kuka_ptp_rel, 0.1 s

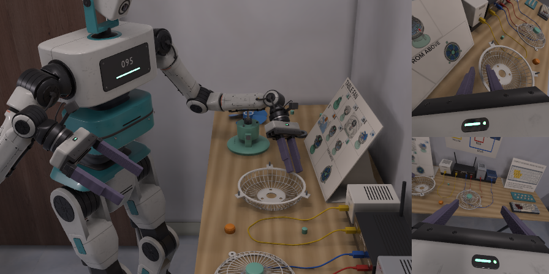R joints -9 47 38 140 -108 80 -4, 432 -326 321, 77 31 -55, 42 -90 9, 128. L joints 7 31 8 90 -115 70 -22, 541 323 59, 56 -48 -68, -32 -88 36, 34. Torso joints 388. Base. Camera 1150 -987 917, -53 72 -45, 82 57 -5

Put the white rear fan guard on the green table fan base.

L: PTP_REL {A1 0.54, A2 -0.48, A3 -0.70, A4 -1.13, A5 -0.33, A6 -0.73, A7 -0.49}
